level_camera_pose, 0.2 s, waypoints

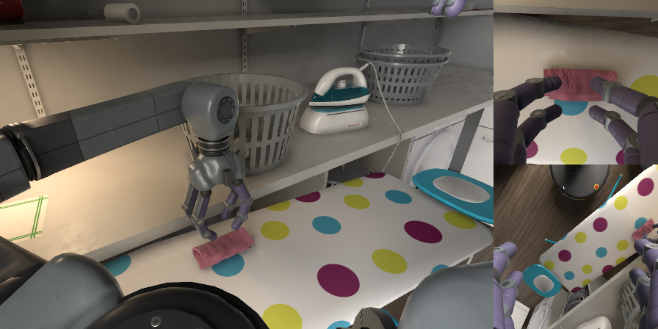R 319 -1 380, 0 100 0, -98 0 19, 151, tips 22 -87 176, 22 87 176, -22 87 176, -22 -87 176. L -64 427 523, 0 100 0, 83 0 56, 37, tips 22 28 176, 22 -28 176, -22 -29 176, -22 29 175. Camera 464, 0 47 88, 100 1 0
R580500345500600500402500519151t500500500i500500500m500500500r500500500 L484607381500600500583500556037t500500500i500500500m500500500r500500500

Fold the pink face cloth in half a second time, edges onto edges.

L483613380500600500580500559038
